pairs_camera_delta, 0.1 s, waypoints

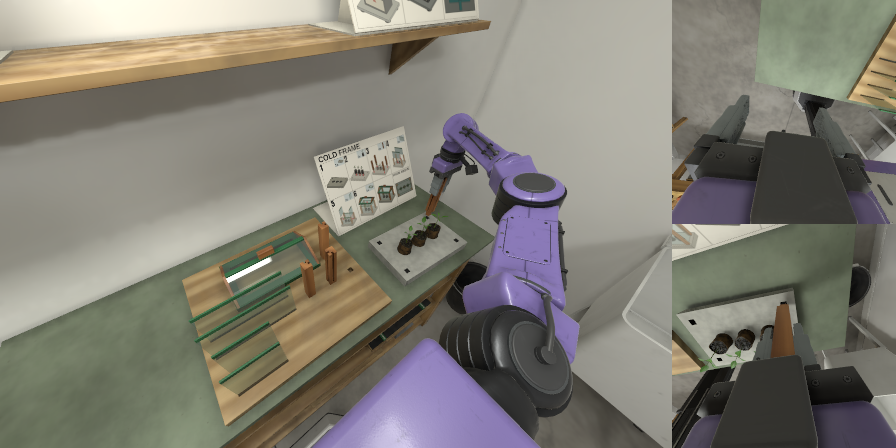R 352 -120 830, 0 69 72, 85 -38 37, 27. L -563 259 173, 0 70 72, 80 -43 42, 94. Base. Head -37 46. Camera 685, 0 -70 -72

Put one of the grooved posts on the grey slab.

R: position x=+1 y=+5 z=+5 rotation rx=+0.3 ry=-0.1 rz=-0.2 grip=-27 | L: position x=+0 y=+1 z=+0 | base forward=+0 left=+0 turn_left=-0.1
